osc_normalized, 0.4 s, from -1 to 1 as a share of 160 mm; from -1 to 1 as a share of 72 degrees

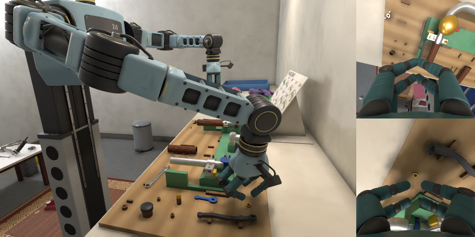R 555 -179 30, -13 17 -98, -82 -58 1, 16, tips 19 -16 109, 19 16 109, -19 16 109, -19 -16 109. L 404 367 205, 0 0 -100, 25 -97 0, 0, tips 19 7 127, 19 -2 125, -19 -4 126, -19 6 126. Base. Camera 564 -675 364, -30 92 -26, 95 30 -6

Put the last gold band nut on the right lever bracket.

[0.007, -0.004, -0.073, 0.001, 0.001, 0.003, 0.71, 0.000, 0.000, 0.000, 0.000, 0.000, 0.000, 0.000, 0.000, 0.000, 0.000, 0.000, 0.000, 0.000, 0.000, 0.000, 0.000, 0.000, 0.000, 1.00, 0.000, 0.149, 0.102, 0.000, -0.195, 0.156, 0.000, -0.195, 0.158, 0.000, 0.196, 0.158, 0.000, 0.000, 0.000]
